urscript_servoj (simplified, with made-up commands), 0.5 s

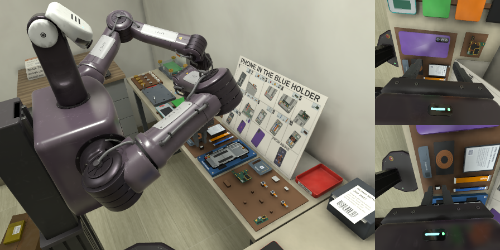R joints 108 -6 -110 85 -70 19 92, 429 95 42, 0 0 -100, 100 0 0, 22. L joints 124 34 -131 94 -68 27 55, 527 223 96, 0 0 -100, 100 0 0, 81. Torso joints 677. Base. Camera 75 -651 723, 31 75 -58, 88 -45 -11
right: servoj([1.8782, -0.1020, -1.9189, 1.4909, -1.2152, 0.3278, 1.5990])
right: rq_move(203)
left: servoj([2.1724, 0.5922, -2.2898, 1.6384, -1.1864, 0.4641, 0.9554])
left: rq_move(67)
set_torso([0.677])
set_base([0.000, 0.000, 0.0000])

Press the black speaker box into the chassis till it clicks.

right: servoj([1.8523, -0.1102, -1.9352, 1.4803, -1.2004, 0.3067, 1.5975])
set_base([0.000, 0.000, -0.0001])
